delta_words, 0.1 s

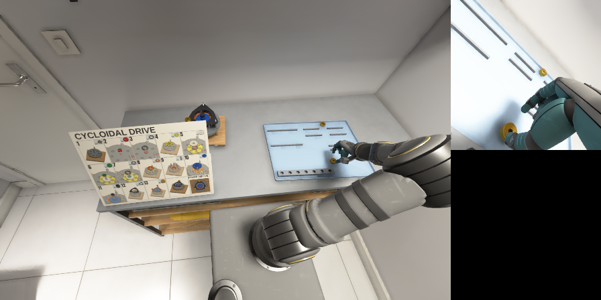R 461 636 390, -1 100 0, 5 0 100, 21, tips 13 16 104, 13 62 105, 6 36 62. Base. Head -6 57. Camera 690, 0 83 55, 100 0 0

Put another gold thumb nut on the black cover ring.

R right 8 down 2 near 2 cw 1 open 1t500500500i500500500m500500500 B500500500
